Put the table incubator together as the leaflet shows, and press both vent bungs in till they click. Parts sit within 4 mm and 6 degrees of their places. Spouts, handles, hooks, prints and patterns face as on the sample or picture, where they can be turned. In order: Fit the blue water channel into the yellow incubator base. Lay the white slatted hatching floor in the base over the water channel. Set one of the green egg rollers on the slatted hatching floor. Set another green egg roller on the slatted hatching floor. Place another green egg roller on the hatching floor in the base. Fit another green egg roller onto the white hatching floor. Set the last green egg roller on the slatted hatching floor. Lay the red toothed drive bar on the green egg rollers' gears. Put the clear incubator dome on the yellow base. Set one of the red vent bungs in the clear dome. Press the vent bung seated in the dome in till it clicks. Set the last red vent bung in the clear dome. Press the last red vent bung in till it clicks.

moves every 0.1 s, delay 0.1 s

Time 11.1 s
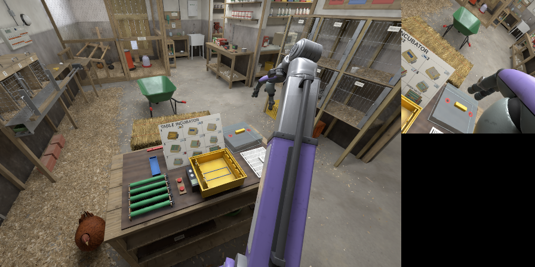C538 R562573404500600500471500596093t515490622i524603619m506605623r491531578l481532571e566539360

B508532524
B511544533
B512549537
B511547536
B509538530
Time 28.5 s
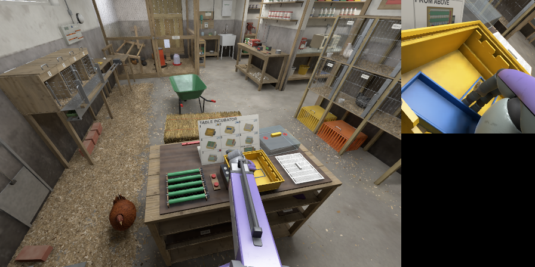C538 R568697403500600500591500541046t515515622i524576623m506576623r492529572l484530562e542642364

R511487501500496500500r500499496
R520490501500492501500r500499496l500501498
R526491502499488501500t502521496r500500496
R525492502499484501500
R518495501499482501500r500500497l500500499
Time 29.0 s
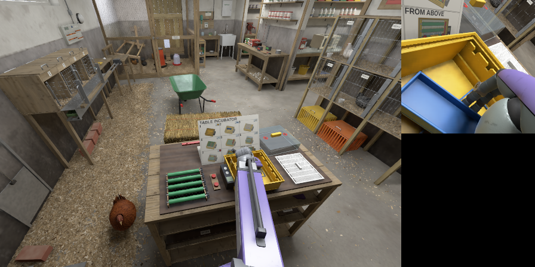C538 R577691404499600499585502553046t515515622i524576623m506576623r492528567l483531558e550637363

R511497500499482501500
R505499500499482500500
R502500500499481500500r500500497
R501500500499481501500
R501500500499482501500
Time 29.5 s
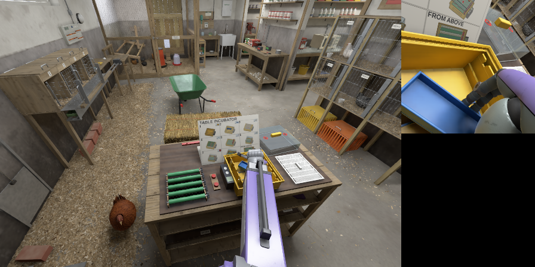C538 R581691405499600496562504579046t515515622i524576623m506576623r492528565l483531556e560636359

R501500500498482500500
R501500500498481500500
R500500500499481500500
R500500500499481500500
R501501500498481500500
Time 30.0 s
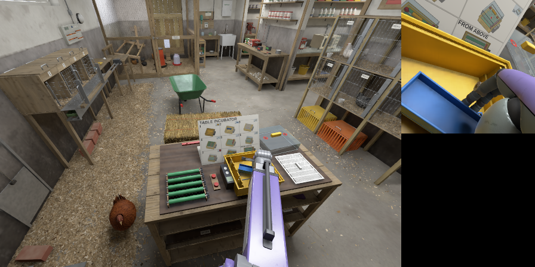C538 R581691405500600493532507595046t515515622i524576623m506576623r492528564l483531556e567635358

R501501500498481500500
R501500499498482500500
R500500499498482500500
R500500500498482500500
R501500500499484500500
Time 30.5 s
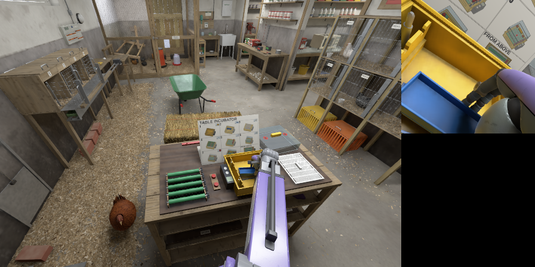C538 R582692405504599490498511599046t515515622i524576623m506576623r492528564l483531556e574635359

R501500500499488500500
R500500499499492500500
R500500499500496500500
hold
R500499500500500500500
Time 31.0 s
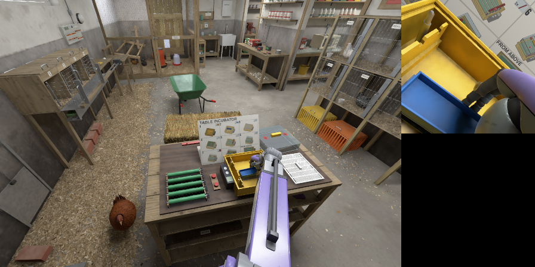C538 R582692405506599489482512598046t515515622i524576623m506576623r492528564l483531556e578635361

hold
R500500500
R499505500500501500500
R499509500499502501500
R499510501
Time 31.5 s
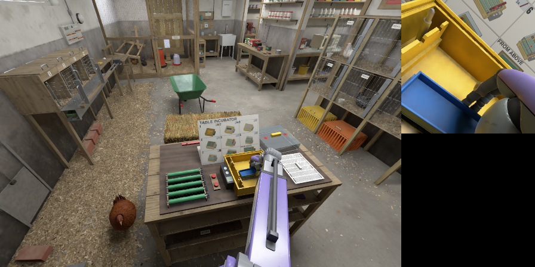C538 R582694405506599489482512598046t515515622i524576623m506576623r492528564l483531556e577636361

R499509501
R498505501t503521496
R496501502
R497500501502500501500
R498501500504500502500
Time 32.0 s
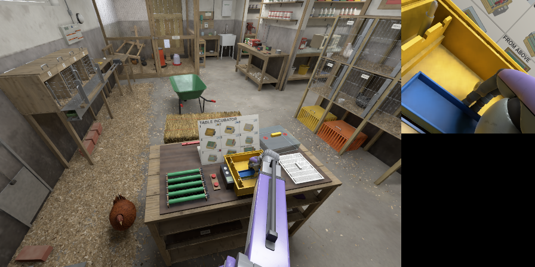C538 R581697406505599488483512598046t515515622i524575623m506576623r492528564l483531556e577639362

R500502498506500503500
R501503498507500504500
R502503497506500503500
R502502497504500502500
hold
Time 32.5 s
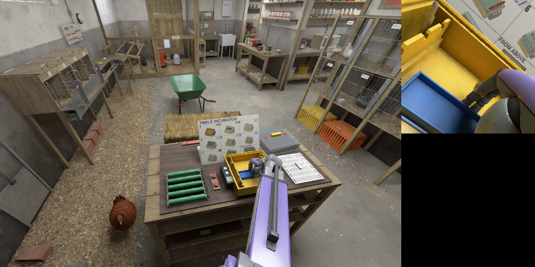C538 R581698405500600498483502598046t515514622i524575623m506576623r492528564l483531556e579642358

R501499499501500501500
hold
hold
Rt502516497i499492499m500493499
R500498500t501506500i500497500m500498500r500500499
Rt500499500i500501500m500501500r500500501
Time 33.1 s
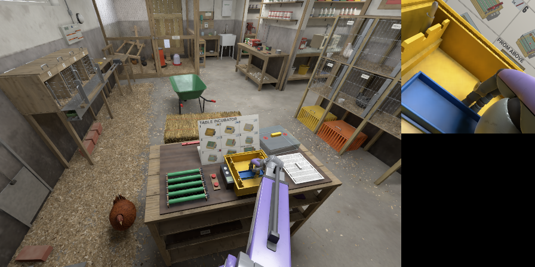C538 R581698405499600500482500598046t515514622i524575623m506576623r492528564l483531556e580643356

Rr499500500
Ri500501500m500501500r500500499
R500498499t500499500i500501500m500501500r500500499
R500492499t500497500i500503500m500503500
R500484500t500495500i500506500m500505500r500500503l500500503
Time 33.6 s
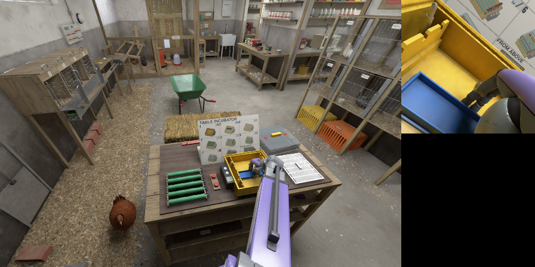C538 R581698405499600500483500598050t515512623i524577623m506578623r492528565l483531556e580643356

R502471500500502500500t500498500l500500508
R506460501500504500500t500501500r499502507l500500506
R515458502500509500500t500503500r499501506l500501509
R523462503500513500500m500501500
R529471504500516500500r500501503l500501505
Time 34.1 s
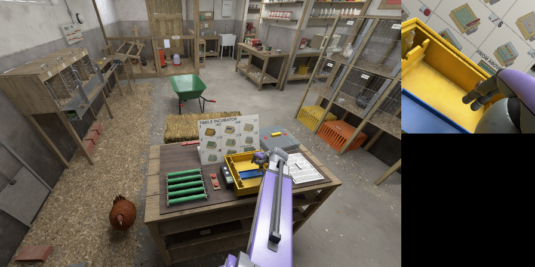C538 R584682406499600500489500599058t515510623i524583623m506582623r492529572l482531564e581630356

R532481505500518500500r500501503l500502504
R533489506500519499500l500501502
R532494506500519499500r500501502l500501502
R532497506500519499500l500501502
R533499505500519499500
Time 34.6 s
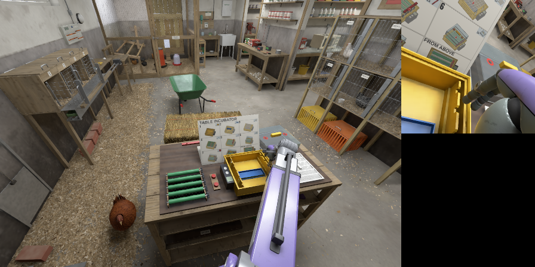C538 R599673408499600500518500598057t515511623i524583623m506583623r491531577l482532569e587622359

R533502505500519499500
R532504505500519499500
R532506505500519499500
R532506505500519499500
R532507506500519499500
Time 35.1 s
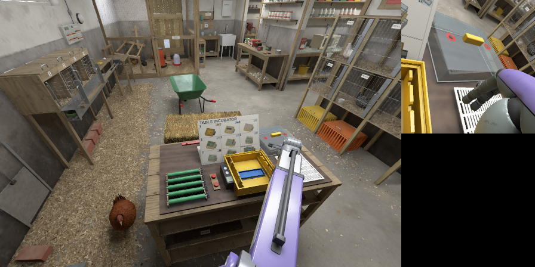C538 R618674411499600500554500584057t515511623i524583623m506583623r492531578l482533570e594623364

R532508506500519499500
R533508505500519499500
R533508505500519499500
R532508505500519499500
R531508505500518500500
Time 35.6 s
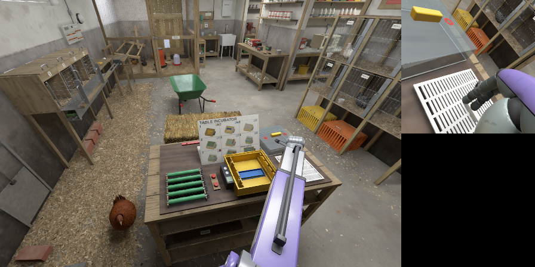C538 R636678414500600500579500561057t515511623i524583623m506583623r492531578l482533570e603627373

R532509505499518500500
R532510505499518499500
R530510505500518499500
R527510504500517499500
R520510503500512499500
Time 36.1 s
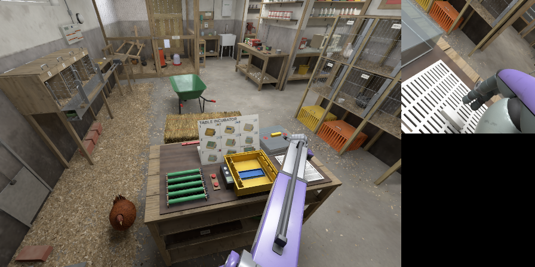C538 R653683417500600500595500531057t515511623i524583623m506583623r492531578l482533570e614631384

R513508502500507499500
R506504501500503500500
hold
hold
hold
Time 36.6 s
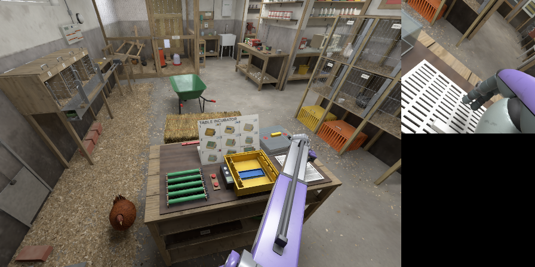C538 R659687418500600500598500519057t515511623i524583623m506583623r492531578l482533570e619634388

R499499499
hold
R498499499
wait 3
R500504500t500504500i500499500m500496500
R500510500t500507500i500496500m500493500
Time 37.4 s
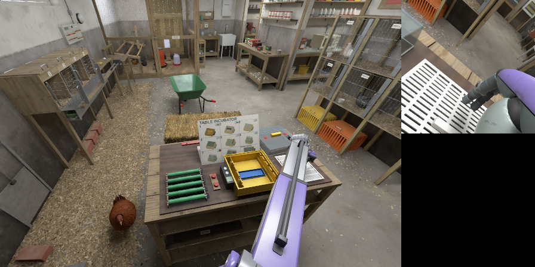C538 R659687418500600500598500519057t515511623i524583623m506583623r492531578l482533570e618634388

R499519500500501500500t500510500i500492500m500490500
R499523500t499509500i500491500m500489500
R500520500i500492500m500494500
R500513500t500504500i500492500m500495500
R499506500i500493500m500496500
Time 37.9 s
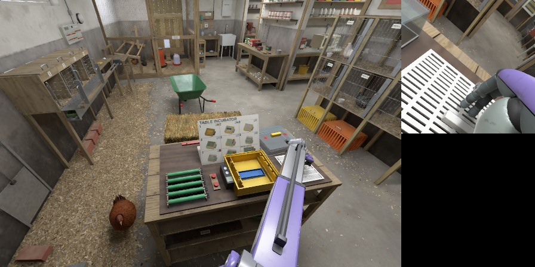C538 R659696418500600500598500518034t515523623i524573623m506570623r492531578l482533570e618642389

Rt500505500
Rt500503499i500496500
Rt501509497i499495499m500495498r500499497l501499499
Rt500502500i500496500m500498500r500500499l501500500
R500499499t500503500i500495499m500495500
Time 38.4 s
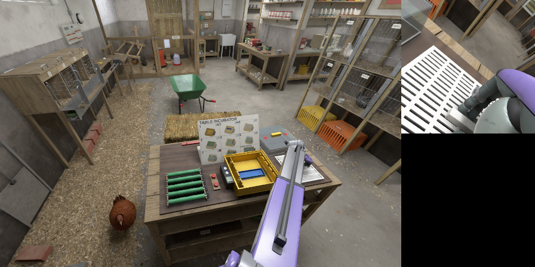C538 R659698419500600500598500518023t515528622i524566623m506566623r492531578l482533570e618644389

Rt499502501
Rt500504500i500497499m500495500l500500501
Rt500504500m500495500
Rt500505500m500495500
Rt500499500i500501501m500501500
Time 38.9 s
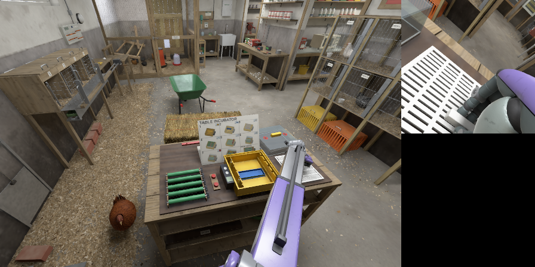C538 R659698418500600500598500518011t515533622i524559622m506559623r492531578l482532570e618644389

Rt500499500m500501500
hold
Ri500497500
Ri500495499
Ri500495499
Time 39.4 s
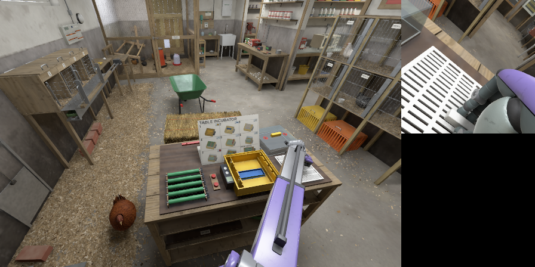C538 R659698418500600500598500518011t515533622i524559622m506559623r492531578l482532570e618644389

Rt500504499i500499500m500498499
Rt501511496i499497499m500494497r500499498l501500499
Rt502517494i498495499m499492497r500499496l502499496
Rt502517494i498492498m499492497
R499497499r500499496l502499496
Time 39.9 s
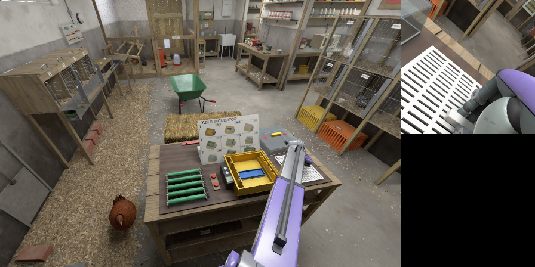C538 R659698418500600500598500518008t515535622i524558622m507558622r492531576l482532569e618644389

R499490499m500492496r500499496l501499496
R499481500500499500500r500499496l501499496
R497467499500496500500r500499496l501499496
R493456498500493500500r500499496l501500497
R489456497499488500500r500499496l501500497
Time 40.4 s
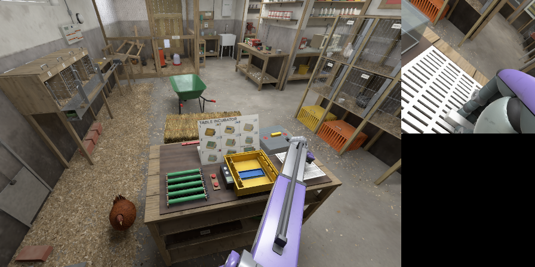C538 R658688418500600500598500522007t515535622i523557622m507557622r492529570l484530561e618638388

R485463497499484500500r500499496
R483471496500481500500r500499496l500501498
R482476496500480500500
R482483496499480501500
R482486496499480501500r500501498l500500499
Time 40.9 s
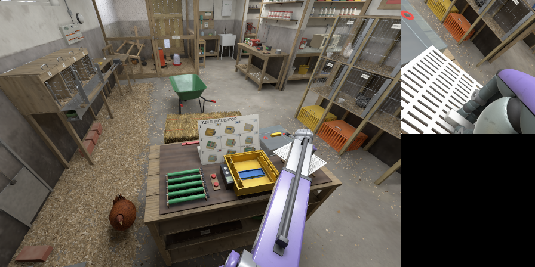C538 R650672417500600498586500551007t515535622i523557622m507557622r492528566l483531557e614622380

R482489496499480500500
R482490496500481500500
R482492496500481500500r499500498
R482493496499480501500
R482495496499480500500
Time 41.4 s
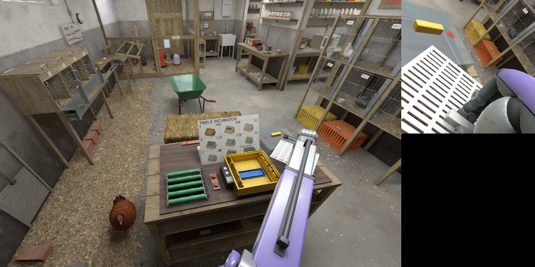C538 R640667415501600497562502578007t515535622i523557622m507557622r492529564l483531556e611617372

R483496496499480500500
R482496496499480500500
R482496497499480500500
R482498497500480500500
R482498496500480500500
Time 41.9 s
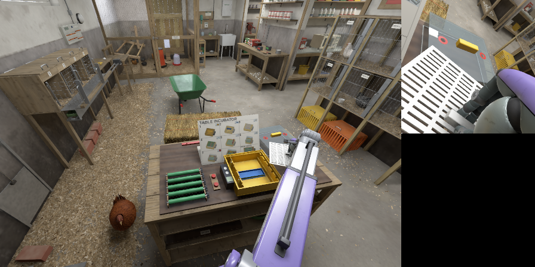C538 R631666414503600496529503596007t515535622i523557622m507557622r492528564l483530556e610615368

R482499496499481500500
R482499496499480500500
R482498496499480500500
R482498496499480500500
R482499496499480500500
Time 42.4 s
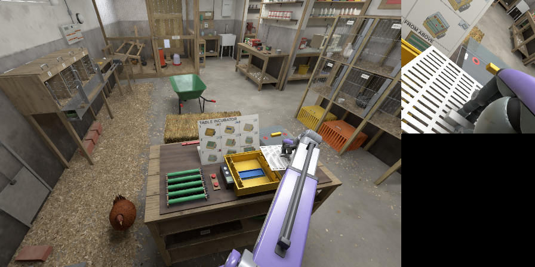C538 R623666412505600496497504600007t515535622i523557622m507557622r492528564l483530556e610615366

R482499496500480500500
R482498496500480500500
R482498496499480500500
R482499497499481500500
R482499497500481500500
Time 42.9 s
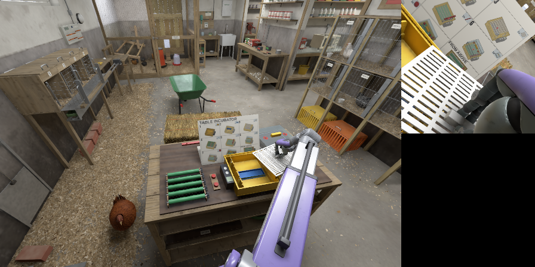C538 R612665410508600498458505591007t515535622i523557622m507557622r492528564l483530556e609615367

R482499496500480500500
R483498496499480499500
R482499496499480499500
R482499496500480500500
R482500496500481500500
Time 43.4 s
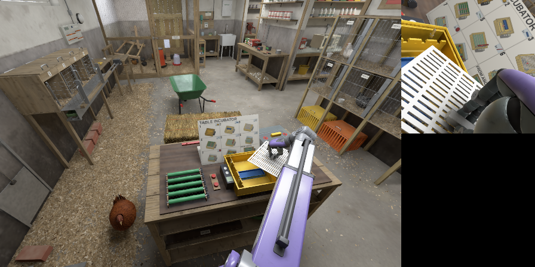C538 R603665408510600500428507569007t515535622i523557622m507557622r492528564l483530556e607614370

R482500496500481500500
R482500496500480500500
R483500496500480499500
R483500496500481499500
R482501495500480500500
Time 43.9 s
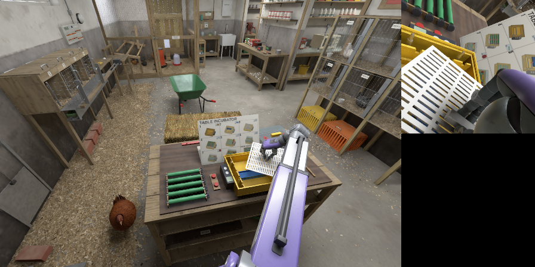C538 R594666407510599504408508540007t515535622i523557622m507557622r492528564l483530556e603615375

R482502496500480500500
R482503496500480499500
R482503496500480499500
R483505496500480500500
R484507496500482500500
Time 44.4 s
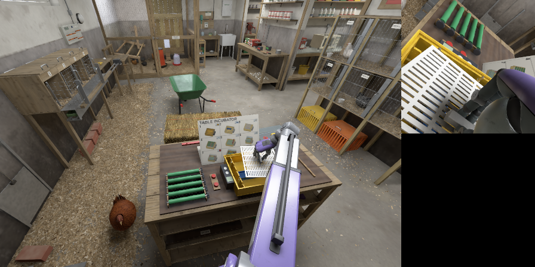C538 R585667405509599508401509507007t515535622i523557622m507557622r492528564l483530556e597616381

R486509496500484500500
R489511497500488500500
R494511498500493500500
R497506499
hold
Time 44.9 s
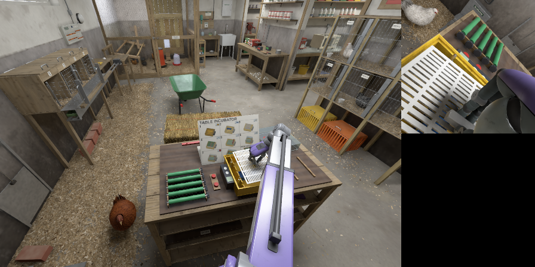C538 R579673404507599510402509482007t515535622i523557622m507557622r492528564l483530556e591620384

R500499499500500500500
hold
R500500500
R499505500500501499500
R498510499
R498512498501501499500
R498511498
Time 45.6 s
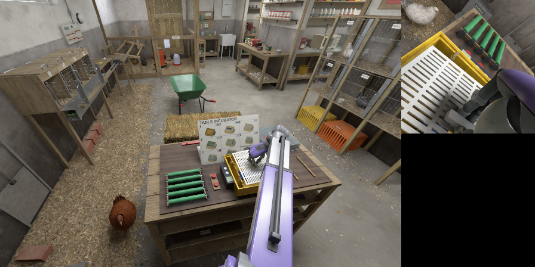C538 R578676404508599510402510482007t515535622i523557622m507557622r492528564l483530556e590623385

R498509496
R497507495
R498507496
R499509498499500500500
R500513499497500502500t502517493i499495498m499493497
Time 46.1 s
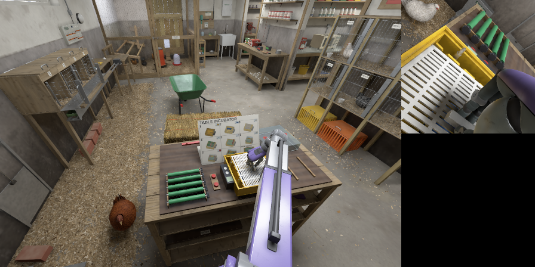C538 R578681403509599511402510483007t514534622i523556621m507557622r492528564l483530556e589627383

R501515500496500503500
R502516501495500503500t503518493i500496499m499495498
R502516501495500503500
R502514501496500503500
R501511502497500503500
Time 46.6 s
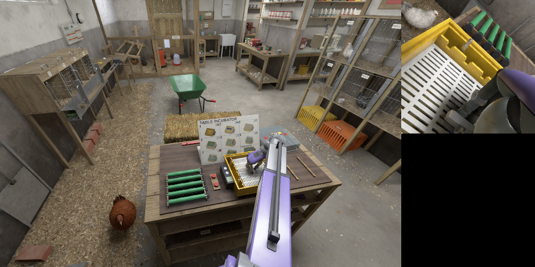C538 R578690403504600504402505482007t515534622i524556622m506557622r492528564l483530556e592635387

R501506501498500501500
R501502500499500500500
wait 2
R500499500t501509497i499497499m500496498r500500499
R499498500t499500500i500499500m500501500r500500499
Rt500499500i500501500r499500500
